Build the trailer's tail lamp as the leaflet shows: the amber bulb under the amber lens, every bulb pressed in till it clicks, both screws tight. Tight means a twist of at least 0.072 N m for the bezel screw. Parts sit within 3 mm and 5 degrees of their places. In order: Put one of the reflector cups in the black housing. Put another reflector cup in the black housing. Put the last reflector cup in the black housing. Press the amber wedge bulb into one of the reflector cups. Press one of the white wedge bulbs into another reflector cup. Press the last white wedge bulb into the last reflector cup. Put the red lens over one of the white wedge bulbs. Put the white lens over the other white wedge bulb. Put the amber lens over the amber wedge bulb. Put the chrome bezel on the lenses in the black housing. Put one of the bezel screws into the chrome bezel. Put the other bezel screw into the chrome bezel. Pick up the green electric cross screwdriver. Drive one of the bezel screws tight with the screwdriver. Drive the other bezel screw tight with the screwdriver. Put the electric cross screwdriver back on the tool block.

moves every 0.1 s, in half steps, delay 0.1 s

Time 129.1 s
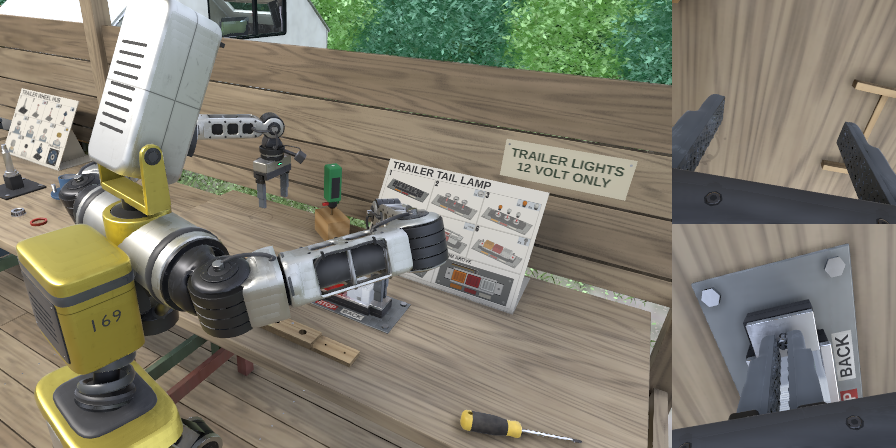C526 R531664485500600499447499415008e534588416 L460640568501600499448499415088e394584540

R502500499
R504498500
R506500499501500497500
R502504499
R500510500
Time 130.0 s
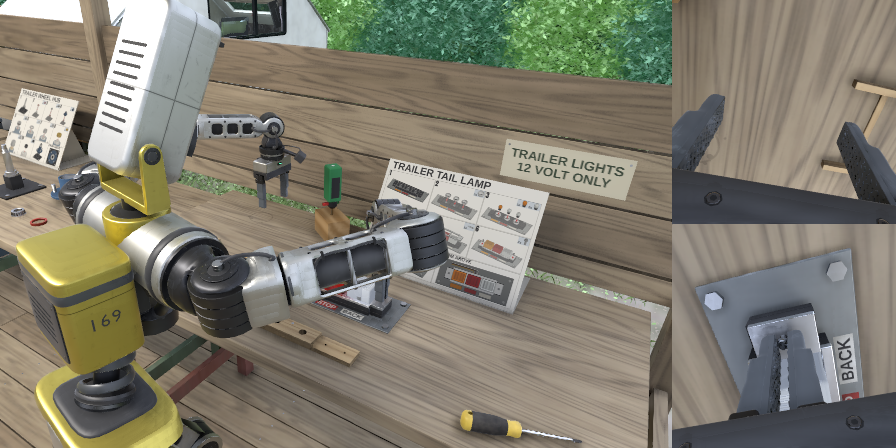C526 R532664485501600499447500415008e534588416 L460640568501600499448499415088e394584540

hold
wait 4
R498498501
R498502501
R500506500
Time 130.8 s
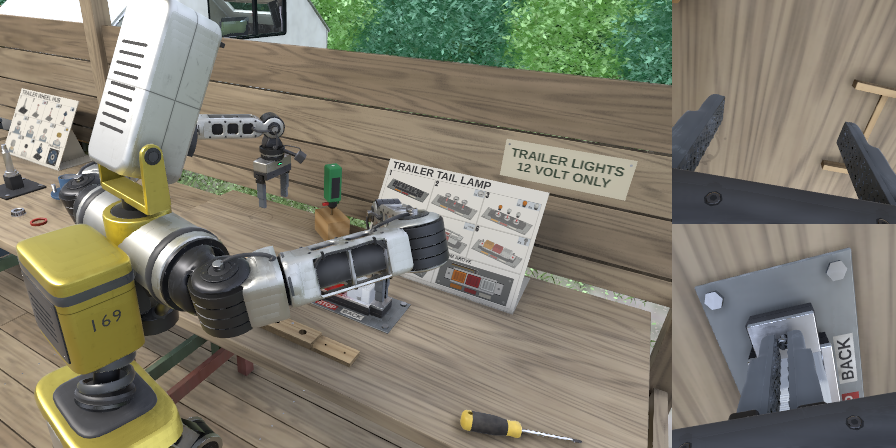C526 R531664485501600499447500415008e534588416 L460640568501600499448499415088e394584540

R500510500
R500508500
hold
hold
R500500500
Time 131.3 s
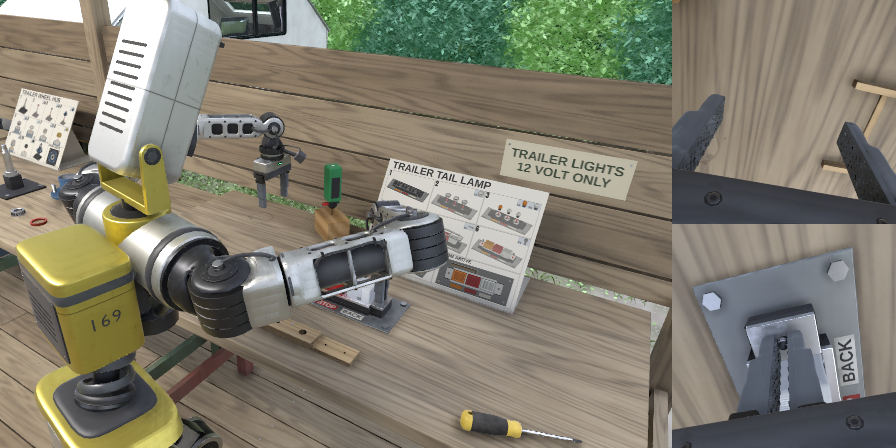C526 R531665485501600499447500415008e534589416 L460640568501600499448499415088e394584540

hold
hold
hold
R500500500500500500511
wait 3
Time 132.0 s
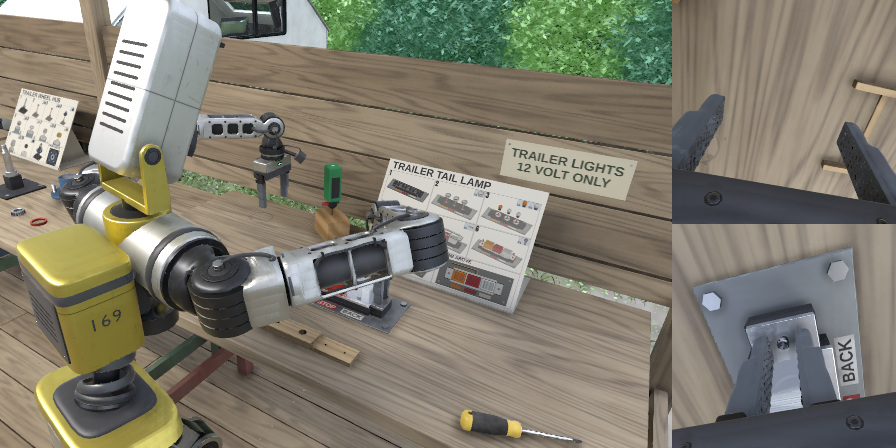C526 R531665485501600499447500415019e534589416 L460640568501600499448499415088e394584540

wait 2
R502478499
R507460493
R528458473
R548472453
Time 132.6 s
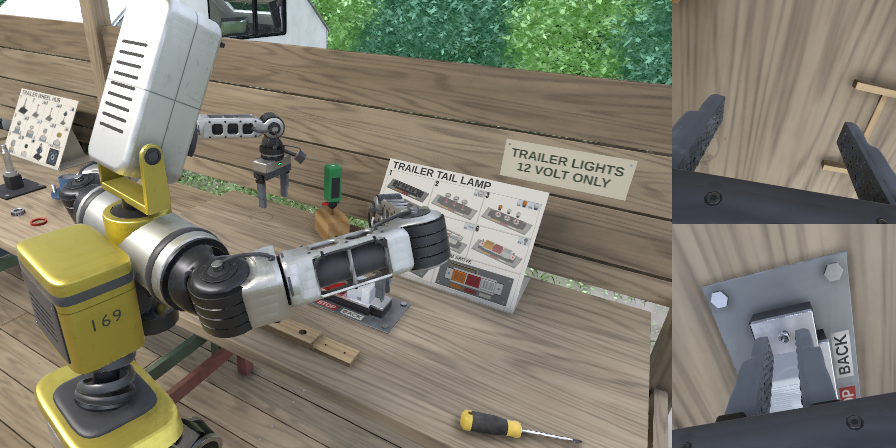C526 R534659483502600500447501415019e535586413 L460640568501600499448499415088e394584540

R552486451
R539496464
R521500480
hold
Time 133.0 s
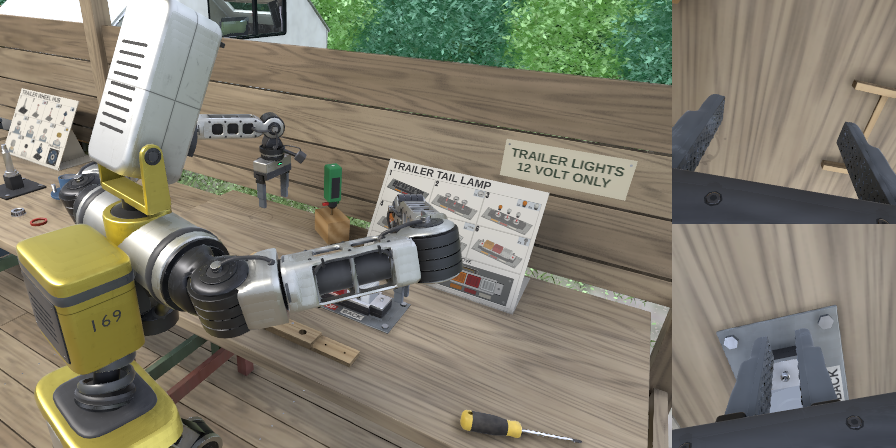C526 R542657475501600500447500415019e537586404 L460640568501600499448499415088e394584540

hold
hold
R500496500 L500496500
R500484500e499482503 L500484500e500486500
R500470500e499466503 L500470500e500468500
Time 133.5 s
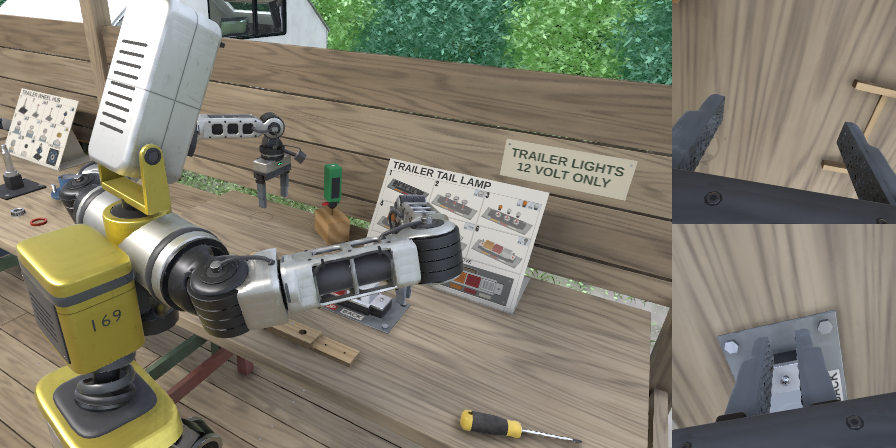C526 R542656474501600499447500415019e537585404 L460640568501600499448499415088e394583540

R498456501e499456503 L500456500e500456500
R500448500e500452500 L500448500e500452500
R500446500e500450500 L500444500e500452500
R500450500e500452500 L500450500e500452500
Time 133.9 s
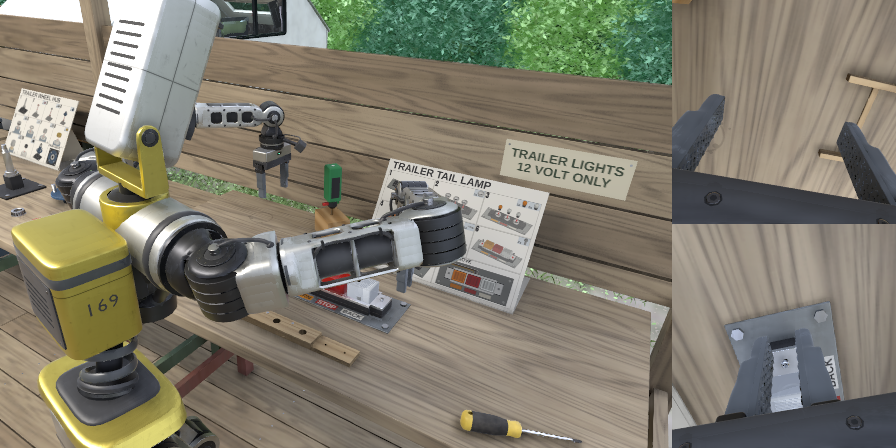C526 R542646475501600500447500415019e537574404 L460630568501600499448499415088e394573540

R500456500e500456500 L500456500e500454500
R500456500e500456500 L500456500e500454500
R500456500e500456500 L500456500e500456500
R500458500e500456500 L500458500e500458500
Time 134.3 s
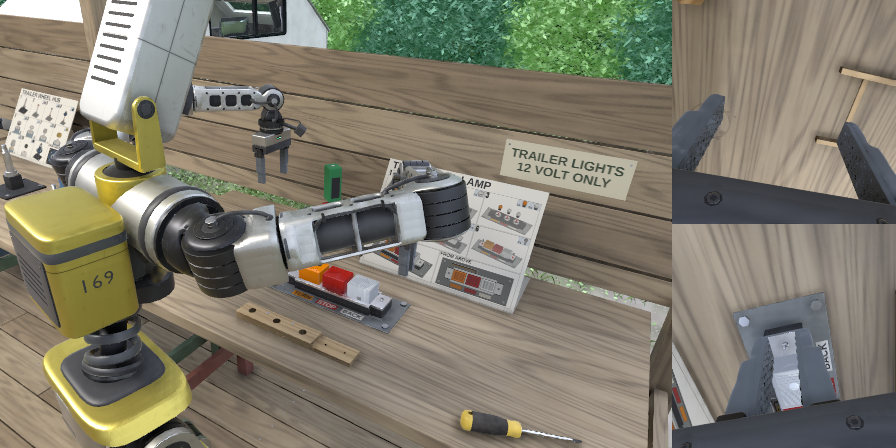C526 R542636475501600499447500415019e537565404 L460620568501600499448499415088e394563540

R500468500e501460502 L500468500e500460500
R500480500e501472502 L500482500e500472500
L500494500
hold
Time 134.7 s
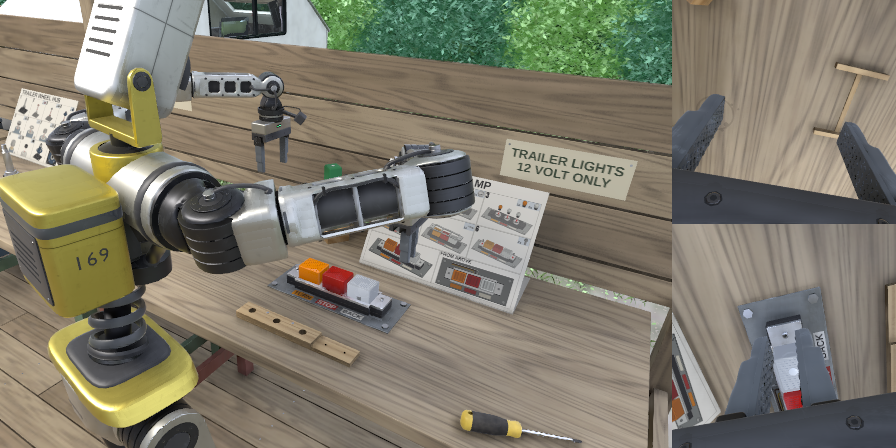C526 R542630474501600499447500415019e537559405 L460614568501600499448499415088e394557540

R500500500
hold
hold
B500500496
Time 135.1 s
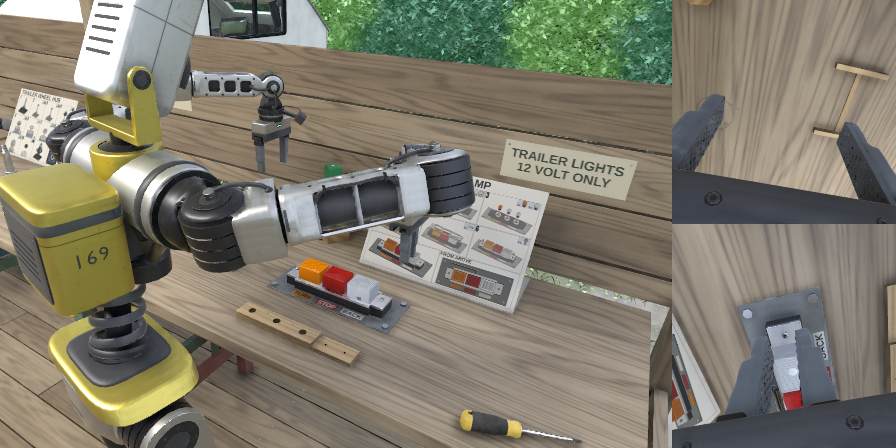C526 R542630474501600499447500415019e537559405 L460614568501600499448499415088e394557540

B500500486
B500500472
R502500499 L503500498 B499500457
R502500496 B499500444
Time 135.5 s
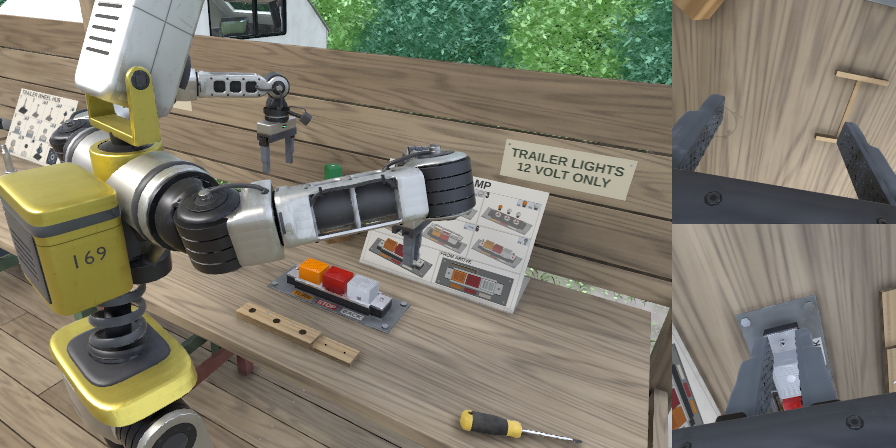C526 R545630467501600499443500418019e535559395 L469614565501600499443499418088e403557541

B499500435
L502498499 B499500430
R500500500 B499500427
B499500428
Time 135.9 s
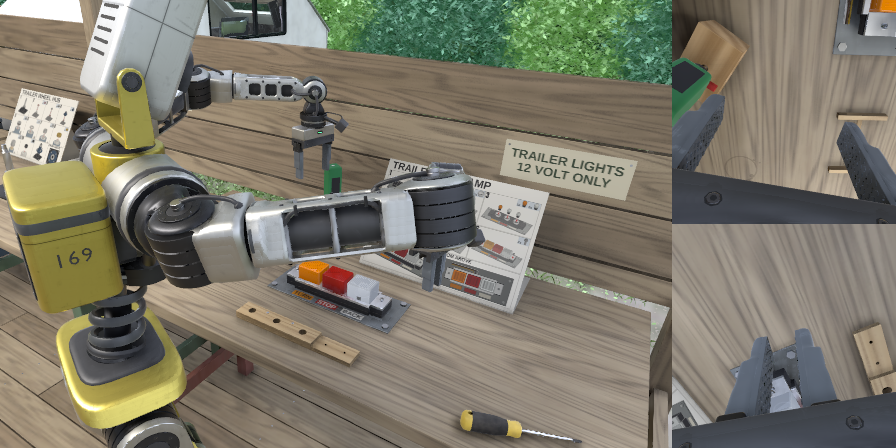C526 R552630441501600499428500431019e527559371 L496614552500600499428499430088e428557541

B499500432
B498500440
B499500451
L498500501 B499500464
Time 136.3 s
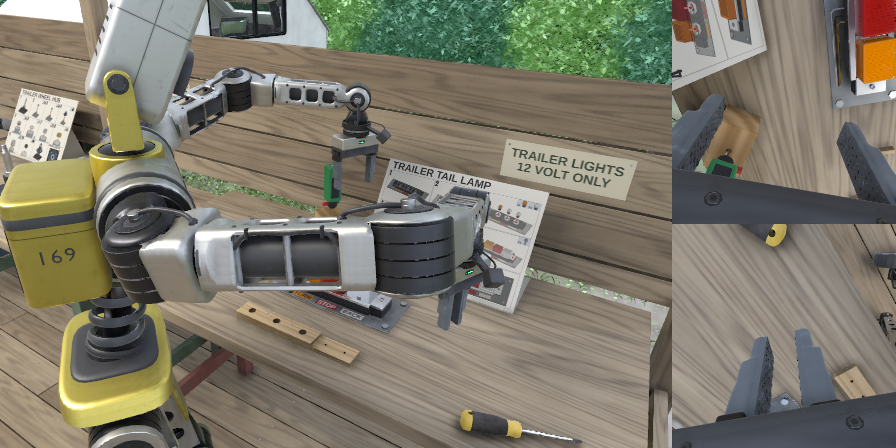C526 R552630413501600499416500446019e516559351 L519614533500600499416499446088e449557536

R499500503 B500500479
R500500504 L498500504
hold
hold
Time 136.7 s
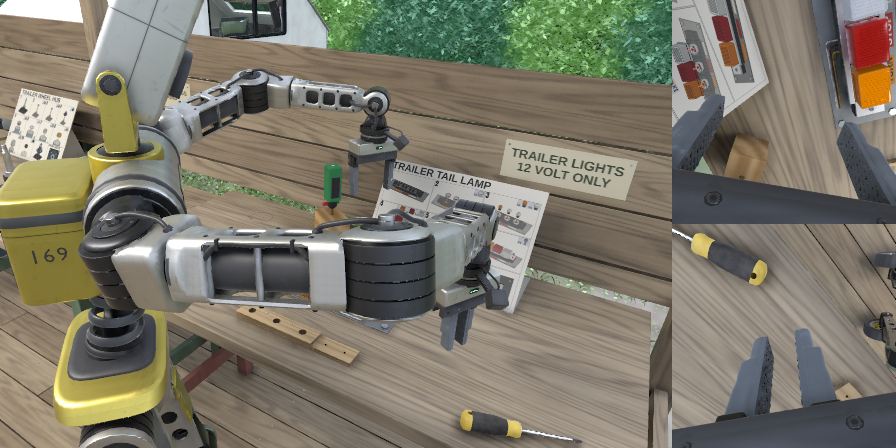C526 R552630407501600499413500451019e514559348 L525614528500600499413499450088e453557535

hold
hold
L496500509500492500482
L490500522500484500500
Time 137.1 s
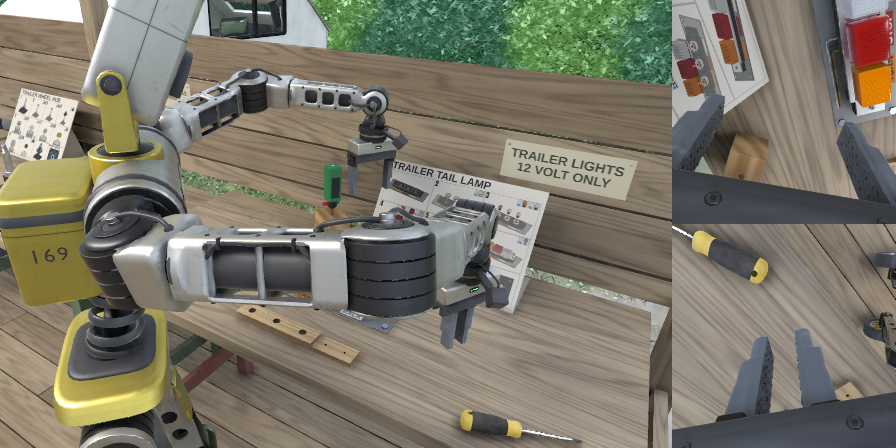C526 R552630407501600499413500450019e514559348 L524614528500600499414499450088e452557535

L486498535500474500500
L483498541500468500500
L481500545500466500500
L479500546500464500500
